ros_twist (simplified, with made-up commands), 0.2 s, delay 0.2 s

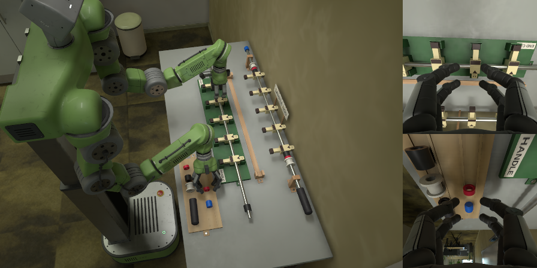R 394 -181 70, 1 -44 -90, 100 2 0, 37, tips 19 -26 147, 18 27 146, -18 27 147, -18 -27 147. L 525 274 135, -1 0 -100, -1 100 0, 38, tips 19 27 146, 18 -27 147, -18 -27 147, -18 27 147. Base. Camera 297 -705 1231, 8 56 -82, 99 -16 -1

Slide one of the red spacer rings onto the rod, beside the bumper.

right_twist: {linear: {x: 0.000, y: -0.001, z: -0.042}, angular: {x: 0.04, y: -0.01, z: -0.04}}
right_gripper: {position: 0.038}
right_thumb: {thumb_x: 0.000, thumb_y: 0.000, thumb_z: 0.000}
right_index: {index_x: 0.000, index_y: 0.000, index_z: 0.000}
right_middle: {middle_x: 0.000, middle_y: 0.000, middle_z: 0.000}
right_ring: {ring_x: 0.000, ring_y: 0.000, ring_z: 0.000}
left_twist: {linear: {x: 0.000, y: 0.000, z: 0.000}, angular: {x: 0.00, y: 0.00, z: 0.00}}
left_gripper: {position: 0.038}
left_thumb: {thumb_x: 0.000, thumb_y: 0.000, thumb_z: 0.000}
left_index: {index_x: 0.000, index_y: 0.000, index_z: 0.000}
left_middle: {middle_x: 0.000, middle_y: 0.000, middle_z: 0.000}
left_ring: {ring_x: 0.000, ring_y: 0.000, ring_z: 0.000}
cmd_vel: {linear: {x: 0.000, y: 0.000}, angular: {z: 0.00}}
